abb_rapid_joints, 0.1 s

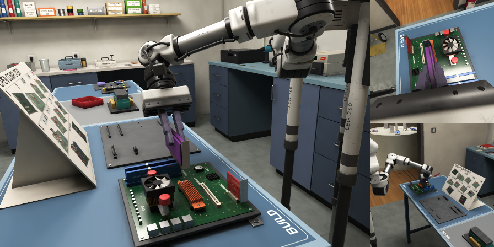R joints -66 115 102 106 99 100 -131, 698 267 115, -7 65 -76, 100 10 -1, 15. Torso joints 640. Base. Camera 805 848 335, -21 -93 -30, -97 23 -5
MoveAbsJ [-66.1,114.8,101.7,105.5,99.0,100.2,-130.9], vmax, fine, tool0;
g_MoveTo 14.7;
Set_torso [639.9];
Set_base [0.0,0.0,0.0];

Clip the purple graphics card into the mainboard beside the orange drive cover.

MoveAbsJ [-74.7,114.9,101.2,108.5,101.9,97.0,-126.8], vmax, fine, tool0;
g_MoveTo 0.3;
